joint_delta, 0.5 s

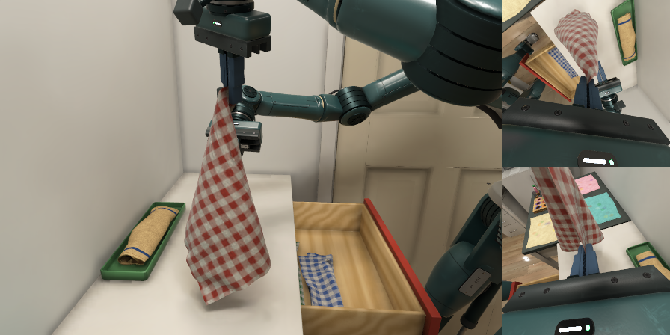R joints 59 8 -46 54 93 -65 -64, 604 56 994, 8 85 -51, 100 -8 2, 2. L joints 87 26 -58 68 87 -104 93, 571 140 1148, 4 -29 -96, 77 -60 22, 2. Torso joints 446. Base. Camera 481 665 1208, 11 -94 -32, -99 -11 0

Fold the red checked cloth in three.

R509544482571465487553498 L508495480525472494353498 B500500500
